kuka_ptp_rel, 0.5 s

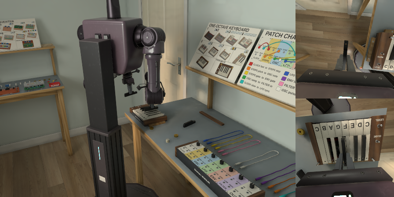R joints -8 5 -32 102 -14 -93 -102, 338 -29 80, 0 0 -100, 52 86 0, 10. L joints -7 -1 5 104 -23 -90 -13, 436 227 107, 12 0 -99, -50 -86 -6, 10. Torso joints 890. Base. Camera -1081 -955 804, 77 52 -37, 55 -84 -4

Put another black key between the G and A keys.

R: PTP_REL {A1 0.31, A2 0.19, A3 -0.35, A4 -1.20, A5 0.07, A6 1.06, A7 0.31}
R: GRIP(0.0)
L: PTP_REL {A1 0.05, A2 -0.01, A3 0.04, A4 -0.07, A5 -0.01, A6 0.01, A7 -0.04}
L: GRIP(0.1)
